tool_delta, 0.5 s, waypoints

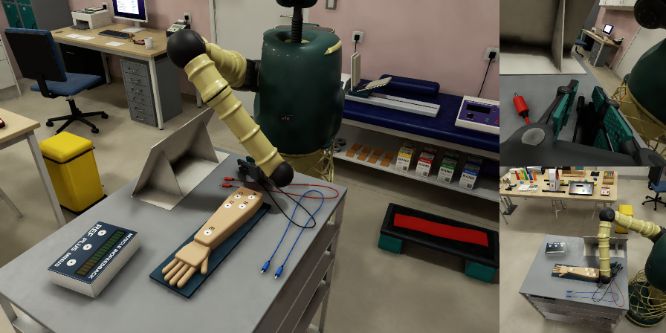R -19 768 1207, -49 35 80, 85 -1 52, 27. Base. Camera 800, 0 54 84, 100 1 0

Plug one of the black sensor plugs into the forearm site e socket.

R499500502500500500500 B500500500
